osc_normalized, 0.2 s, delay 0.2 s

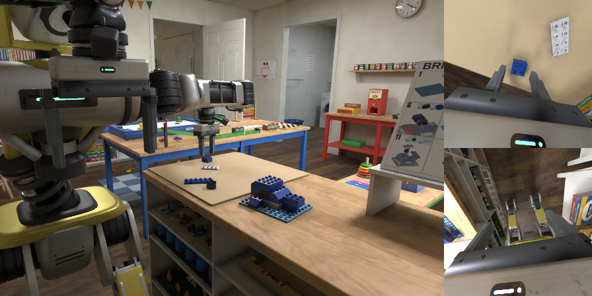R 278 20 1049, 0 0 -100, 0 -100 0, 110. L -273 589 851, 0 0 -100, 20 -98 0, 51. Base. Camera 676 -103 1144, -75 61 -23, 63 78 1

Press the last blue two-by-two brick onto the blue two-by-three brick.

[0.000, 0.000, 0.000, 0.000, 0.000, 0.000, -1.00, -0.008, -0.002, -0.071, 0.000, 0.000, 0.000, 0.08, 0.000, 0.000, 0.000]
